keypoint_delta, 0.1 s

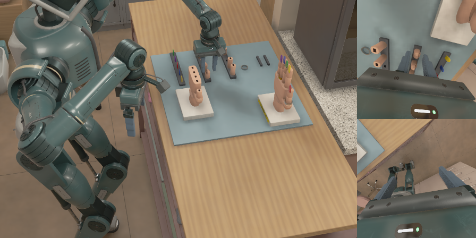R -117 996 1013, 0 100 0, -15 0 -99, 110. L 109 1265 1545, 0 100 0, -98 0 -19, 32. Base. Camera 2215, 0 70 71, 100 0 0

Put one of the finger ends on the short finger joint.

R500500500 L499510501 B500500500
